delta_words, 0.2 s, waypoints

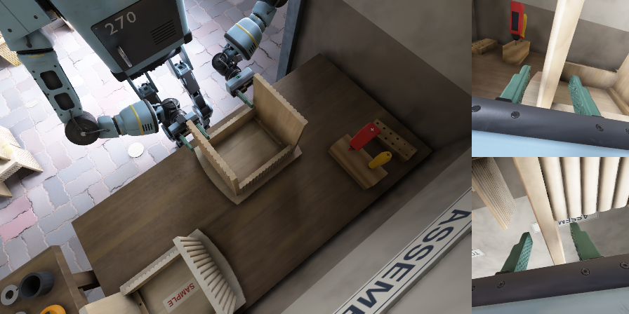R -176 755 327, 61 -21 -77, 78 0 62, 58. L 34 749 490, 62 -1 -78, -78 0 -62, 58. Base. Camera 880, -6 94 33, 100 6 0

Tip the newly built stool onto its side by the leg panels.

R right 14 up 4 near 17 tipaway 0 L right 14 near 17 tipaway 0 B500500500
